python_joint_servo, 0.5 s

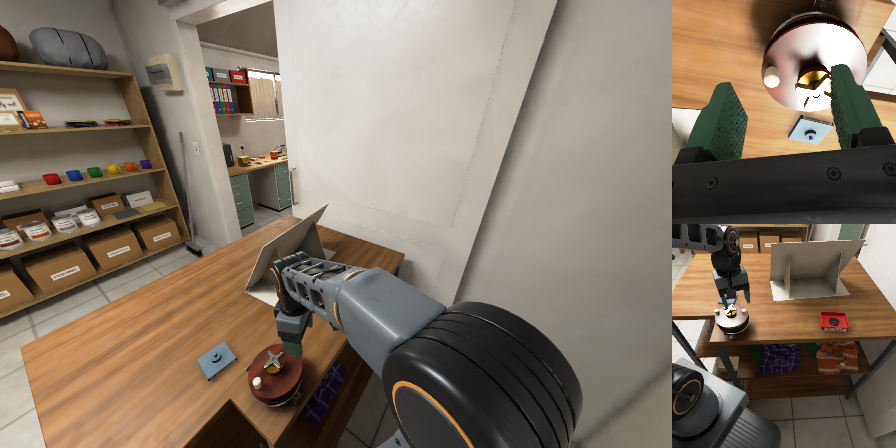R joints -9 -6 121 -1 64 138, 396 49 1030, 0 -1 -100, -78 62 0, 64. Torso joints 451. Base. Camera 45 127 1511, 80 -39 -46, -44 -90 1
arm.servo_j([-0.159, -0.113, 2.118, -0.013, 1.125, 2.403])
arm.gripper.move(0.064)
torso.move(0.451)
base.move(0.000, 0.000, 0.000)

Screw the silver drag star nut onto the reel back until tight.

arm.servo_j([-0.043, -0.189, 2.142, -0.013, 1.180, 2.386])
